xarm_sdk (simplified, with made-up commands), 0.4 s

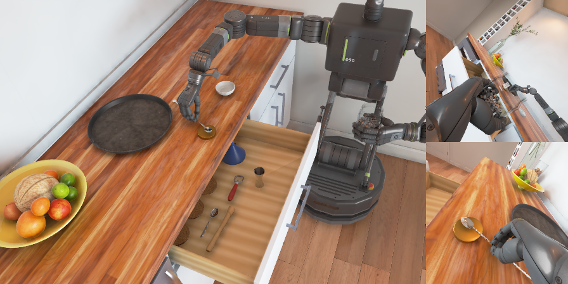R 559 -542 266, 9 16 -98, 95 -31 3, 0, tips 16 41 124, 22 56 125, 4 53 125, -13 50 122, -28 52 110. L 446 66 343, -35 -94 0, -94 35 -1, 51, tips 13 -15 123, 21 -86 124, 4 -77 126, -13 -83 121, -30 -87 110. Camera 1492 74 1254, -60 -35 -71, -42 90 -9
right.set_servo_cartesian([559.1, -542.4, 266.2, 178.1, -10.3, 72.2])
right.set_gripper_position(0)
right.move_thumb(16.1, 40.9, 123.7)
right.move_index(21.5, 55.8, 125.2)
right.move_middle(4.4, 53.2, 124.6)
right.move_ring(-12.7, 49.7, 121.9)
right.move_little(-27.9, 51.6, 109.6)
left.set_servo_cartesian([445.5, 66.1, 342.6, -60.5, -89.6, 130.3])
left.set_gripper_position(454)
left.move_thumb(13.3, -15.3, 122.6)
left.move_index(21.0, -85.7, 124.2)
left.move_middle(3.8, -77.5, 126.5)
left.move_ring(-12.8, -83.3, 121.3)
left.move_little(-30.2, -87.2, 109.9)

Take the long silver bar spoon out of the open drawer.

right.set_servo_cartesian([559.6, -542.8, 278.4, 178.1, -10.3, 72.2])
right.move_thumb(16.8, 59.2, 116.1)
right.move_index(20.4, 43.8, 120.5)
right.move_middle(4.4, 48.2, 122.5)
right.move_ring(-12.2, 46.6, 120.8)
right.move_little(-27.8, 51.3, 109.5)
left.set_servo_cartesian([445.1, 66.2, 344.1, -105.7, -89.5, 175.5])
left.set_gripper_position(321)
left.move_thumb(20.2, -65.2, 104.6)
left.move_index(20.2, -61.2, 122.5)
left.move_middle(4.7, -54.7, 119.5)
left.move_ring(-11.8, -77.0, 120.9)
left.move_little(-27.2, -87.4, 110.1)
